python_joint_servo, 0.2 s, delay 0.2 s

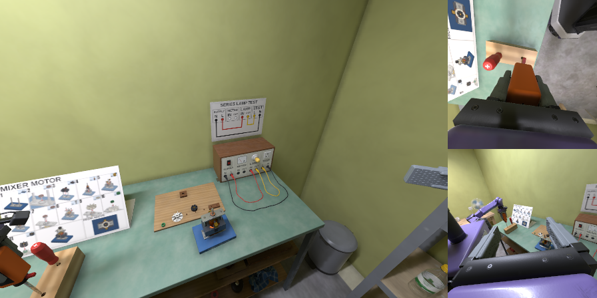R joints 141 101 82 128 146 69 -58, 322 -210 1365, 20 98 -7, 98 -20 1, 94. L joints 96 131 102 116 42 136 -123, 204 597 1061, 0 0 -100, -84 -54 0, 46. Torso joints 770. Base. Camera 139 20 1511, 85 19 -50, 22 -98 0
right.servo_j([2.464, 1.770, 1.439, 2.228, 2.554, 1.202, -1.013])
right.gripper.move(0.094)
left.servo_j([1.678, 2.285, 1.774, 2.020, 0.741, 2.367, -2.152])
left.gripper.move(0.046)
torso.move(0.770)
base.move(0.000, 0.000, 0.000)

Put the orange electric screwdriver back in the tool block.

right.servo_j([2.464, 1.772, 1.439, 2.228, 2.553, 1.204, -1.014])
left.servo_j([1.700, 2.295, 1.736, 2.031, 0.738, 2.339, -2.135])
left.gripper.move(0.036)
